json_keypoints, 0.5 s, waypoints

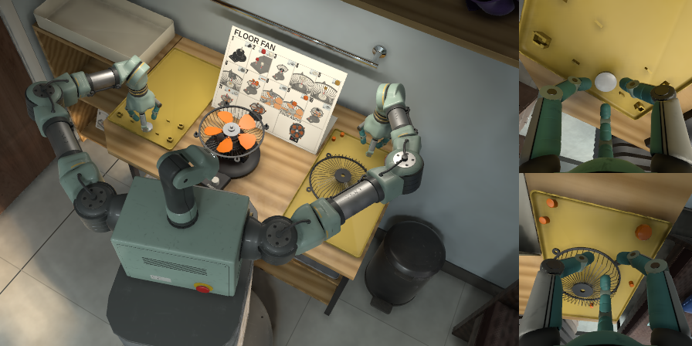R 555 -463 874, -1 1 -100, -60 -80 0, 39, tips 0 -28 147, 24 14 147, -24 13 147. L 530 297 830, 0 0 -100, 76 -65 0, 47, tips 0 32 146, 27 -16 146, -27 -16 147. Base. Camera -461 -213 2167, 54 6 -84, 18 -98 5
{"right": {"points": [555.4, -464.2, 994.1, 572.5, -439.6, 874.3, 537.1, -486.6, 874.0], "thumb": [0.0, -27.7, 146.9], "index": [23.7, 13.8, 146.6], "middle": [-23.7, 13.4, 146.7]}, "left": {"points": [530.7, 296.4, 949.6, 556.1, 275.0, 829.5, 504.7, 318.6, 829.7], "thumb": [0.0, 31.9, 146.3], "index": [27.4, -15.9, 146.4], "middle": [-27.3, -15.8, 146.9]}, "base": [0.0, 0.0, 0.000]}

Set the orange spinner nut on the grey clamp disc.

{"right": {"points": [574.8, -548.8, 950.4, 594.7, -526.2, 830.5, 554.9, -569.9, 830.3], "thumb": [0.0, -27.3, 147.1], "index": [23.7, 13.4, 146.9], "middle": [-24.0, 13.5, 146.8]}, "left": {"points": [530.9, 296.3, 949.6, 556.3, 274.8, 829.4, 504.8, 318.5, 829.7], "thumb": [0.0, 32.1, 146.4], "index": [27.3, -15.4, 146.6], "middle": [-27.6, -16.1, 147.0]}}
